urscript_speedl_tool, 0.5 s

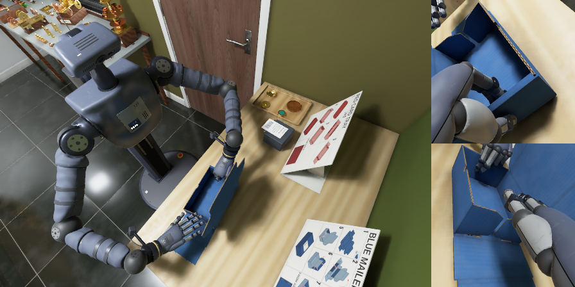R -226 911 152, 20 94 27, 79 -32 52, 30, tips 55 104 75, 27 144 97, 4 153 102, -18 145 97, -39 120 89. L -56 924 404, 2 100 3, 56 -3 83, 3, tips 17 -37 124, 22 -56 124, 8 -55 123, -10 -43 56, -22 -42 51. Base. Camera 969, -8 84 53, 100 9 0

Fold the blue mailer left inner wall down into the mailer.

speedl(in_tool([-0.003, -0.065, -0.029, 0.21, -0.18, 0.30]), a=5) # right
rq_move(176) # right
set_thumb([0.000, 0.000, 0.000]) # right
set_index([0.000, 0.000, 0.000]) # right
set_middle([0.000, 0.000, 0.000]) # right
set_ring([0.000, 0.000, 0.000]) # right
set_little([0.000, 0.000, 0.000]) # right
speedl(in_tool([-0.001, 0.006, 0.000, 0.00, 0.00, 0.08]), a=5) # left
rq_move(255) # left
set_thumb([0.000, 0.000, 0.000]) # left
set_index([0.000, 0.000, 0.000]) # left
set_middle([0.000, 0.000, 0.000]) # left
set_ring([0.000, 0.000, 0.000]) # left
set_little([0.000, 0.000, 0.000]) # left
set_base([0.000, 0.000, 0.000])
